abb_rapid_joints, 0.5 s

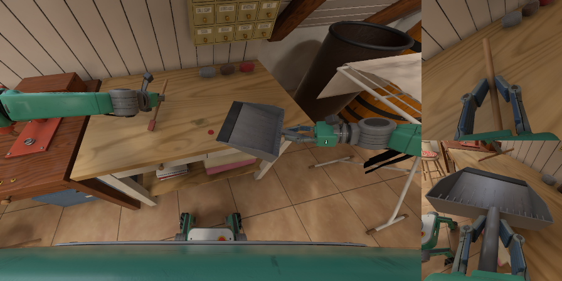R joints 97 77 51 115 -12 -24 75, 437 -291 77, 33 84 -44, 93 -36 0, 22. L joints 83 47 75 108 17 48 82, 640 229 90, 83 -17 -54, -23 -97 -5, 14. Torso joints 265. Base. Head 0 55. Camera 115 -1 497, 57 0 -82, 0 -100 0
T_ROB_R: MoveAbsJ [97.0,77.2,50.6,115.2,-11.6,-24.4,74.5], vmax, fine, tool0;
T_ROB_R: g_MoveTo 22.4;
T_ROB_L: MoveAbsJ [83.4,47.4,74.7,108.0,17.1,48.3,81.9], vmax, fine, tool0;
T_ROB_L: g_MoveTo 13.7;
Set_torso [264.5];
Set_base [0.0,0.0,0.0];
Set_head [0.1,55.0];

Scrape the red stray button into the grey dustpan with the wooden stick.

T_ROB_R: MoveAbsJ [99.1,77.5,47.2,113.6,-18.7,-44.9,69.8], vmax, fine, tool0;
T_ROB_R: g_MoveTo 0.1;
T_ROB_L: MoveAbsJ [80.5,33.2,78.8,103.3,15.3,72.1,94.7], vmax, fine, tool0;
T_ROB_L: g_MoveTo 1.0;
Set_base [0.1,0.1,0.0];
